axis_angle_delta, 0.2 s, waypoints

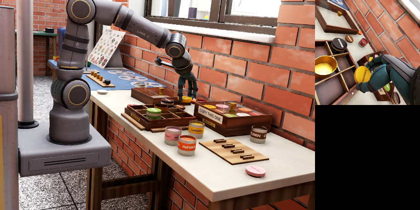R 459 -73 909, 0 1 -100, 93 36 0, 44, tips 13 10 105, 18 67 105, 4 65 105. Base. Camera -203 -1074 1175, 47 85 -25, 88 -46 9

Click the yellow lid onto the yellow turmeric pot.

position: -1.1 -7.3 -0.6; rotation: -0.19 -0.10 0.98 2.5; gripper: 2.9; thumb: 0.2 2.9 -0.6; index: -0.1 -1.9 -0.4; middle: 0.0 -1.0 -0.3
base: 0.0 0.0 0.0
